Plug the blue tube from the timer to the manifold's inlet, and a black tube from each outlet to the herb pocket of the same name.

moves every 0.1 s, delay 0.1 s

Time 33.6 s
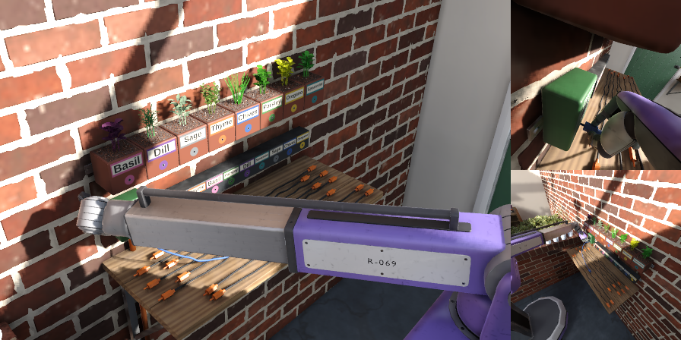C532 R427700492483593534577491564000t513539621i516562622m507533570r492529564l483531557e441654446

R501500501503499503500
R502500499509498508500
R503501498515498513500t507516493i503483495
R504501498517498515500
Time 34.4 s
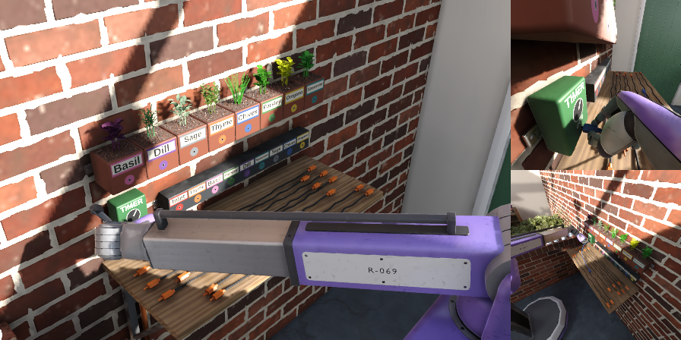C532 R428700492462574555577491564000t514539621i516562622m507533570r492529564l483531557e451663437

R502501499514498512500t505511496i501488497
Rt502506498i501492498
Rt502507498i501490498
Rt502510496i501488497
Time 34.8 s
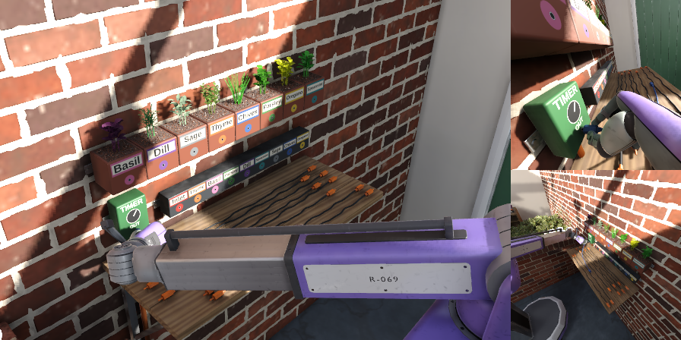C532 R428700492451557566576492564000t514539621i516563622m507533570r492529564l483531557e456671433

Rt503512495i502486496
Rt503514494i502484495
Rt503512495i502486496
R501499500501500500500t503518492i503480494m500500501l500500501
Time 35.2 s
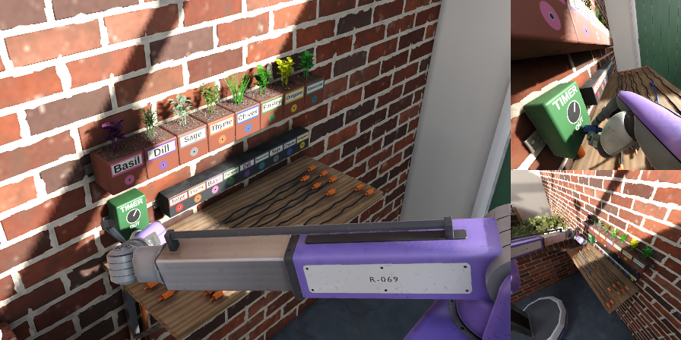C532 R428700492451557566576492564000t514539621i516562622m507533570r492529564l483531557e456671433

R500499501501501501500t505524488i505473490
R498500501502502502500t504519491i504478493
R497500502501504502500t504522490i504476492m500500499l501500500
R495501502501505501500t505526487i505471489
